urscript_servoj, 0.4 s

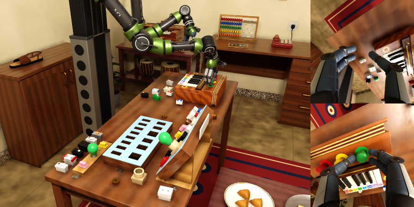R joints -28 29 63 31 -66 127, 598 108 923, 0 0 -100, -27 -96 0, 30, tips 0 -25 144, 12 23 146, -12 23 146. L joints 41 -5 125 40 -104 120, 385 391 1017, 0 0 -100, 82 -57 0, 30, tips 0 24 145, 12 -23 146, -12 -23 146. Torso joints 739. Base. Camera 863 -1343 1511, -35 82 -45, 92 39 0
servoj([-0.4807, 0.5136, 1.0916, 0.5449, -1.1437, 2.2081]) # right
rq_move(194) # right
set_thumb([0.000, -0.025, 0.144]) # right
set_index([0.012, 0.023, 0.146]) # right
set_middle([-0.012, 0.023, 0.146]) # right
servoj([0.7081, -0.0868, 2.1760, 0.6960, -1.8100, 2.0926]) # left
rq_move(195) # left
set_thumb([0.000, 0.024, 0.145]) # left
set_index([0.012, -0.023, 0.146]) # left
set_middle([-0.012, -0.023, 0.146]) # left
set_torso([0.739])
set_base([0.000, 0.000, 0.0000])

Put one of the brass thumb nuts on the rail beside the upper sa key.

servoj([-0.4810, 0.5127, 1.1115, 0.5363, -1.1559, 2.2276]) # right
rq_move(186) # right
set_thumb([0.000, -0.026, 0.146]) # right
set_index([0.012, 0.025, 0.147]) # right
set_middle([-0.012, 0.025, 0.147]) # right
set_middle([-0.012, -0.022, 0.146]) # left
set_base([0.000, 0.000, 0.0007])
